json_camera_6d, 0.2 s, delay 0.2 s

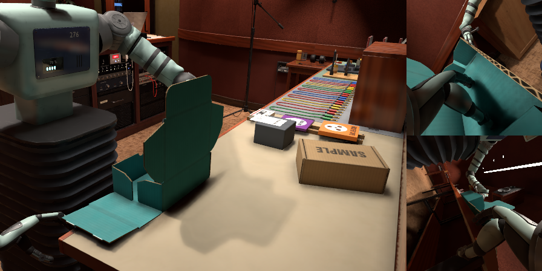R -313 230 738, 71 55 44, 42 -83 37, 62, tips 12 2 104, 18 76 105, 4 76 105. L -91 113 924, 10 96 27, 50 -28 82, 80, tips 12 7 104, 18 -86 105, 4 -86 105. Base. Camera 1278, 4 -93 -36
{"right": {"position": [-0.313, 0.230, 0.738], "rotation": [-0.571, 0.078, 0.817, 0.415, -0.831, 0.369], "gripper": 0.062, "thumb": [0.012, 0.002, 0.104], "index": [0.018, 0.076, 0.105], "middle": [0.004, 0.076, 0.105]}, "left": {"position": [-0.091, 0.113, 0.924], "rotation": [-0.863, -0.052, 0.502, 0.495, -0.281, 0.822], "gripper": 0.080, "thumb": [0.012, 0.007, 0.104], "index": [0.018, -0.086, 0.105], "middle": [0.004, -0.086, 0.105]}, "base": [0.000, 0.000, 0.000]}

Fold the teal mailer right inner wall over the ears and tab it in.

{"right": {"position": [-0.291, 0.163, 0.723], "rotation": [-0.701, 0.000, 0.714, 0.365, -0.859, 0.359], "gripper": 0.062, "thumb": [0.012, 0.002, 0.104], "index": [0.017, 0.077, 0.105], "middle": [0.003, 0.076, 0.105]}, "left": {"position": [-0.091, 0.117, 0.926], "rotation": [-0.863, -0.055, 0.503, 0.496, -0.287, 0.820], "gripper": 0.066, "thumb": [0.014, 0.004, 0.105], "index": [0.018, -0.083, 0.106], "middle": [0.003, -0.085, 0.106]}, "base": [0.000, 0.000, 0.000]}
